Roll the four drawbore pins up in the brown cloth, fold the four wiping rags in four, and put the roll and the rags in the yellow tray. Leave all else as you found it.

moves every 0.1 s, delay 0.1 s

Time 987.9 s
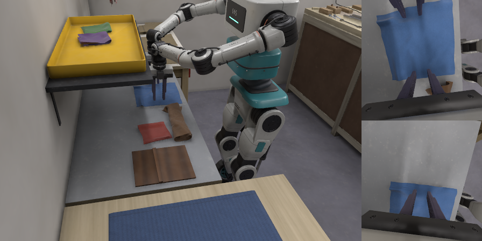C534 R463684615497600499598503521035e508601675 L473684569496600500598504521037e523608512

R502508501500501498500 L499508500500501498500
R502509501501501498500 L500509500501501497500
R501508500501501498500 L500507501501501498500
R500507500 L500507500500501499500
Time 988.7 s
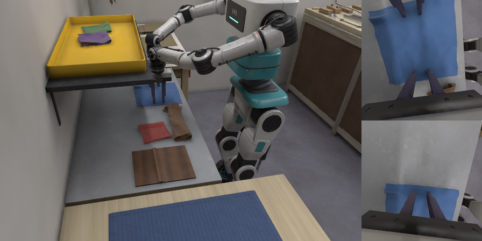C534 R464689615500600500598500519035e508603673 L473689569500600500598500519037e524609515

hold
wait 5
R500503500500500500493 L500503500500500500493
hold
hold
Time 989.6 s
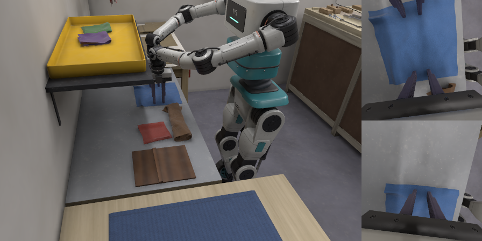C534 R464689615500600500598500519035e508603673 L473689569500600500598500519035e524609516

R500503500499500499504
hold
R500503501500500500500
hold
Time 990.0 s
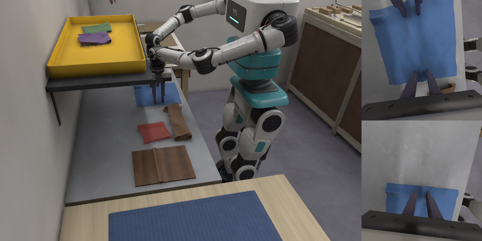C534 R464689615500600500598500519028e508603673 L473689569500600500598500519028e524609516

R501503501500500500494 L500502500501500500494
hold
hold
hold
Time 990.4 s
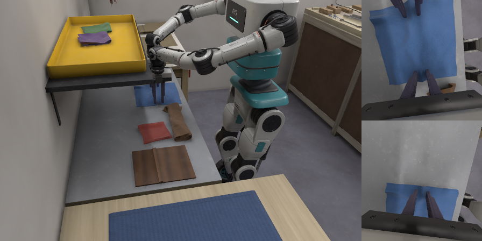C534 R464689615500600500598500519028e508603673 L473689569500600501598500519028e524609515

hold
hold
R500503500500500499493 L500503500500499500493
hold
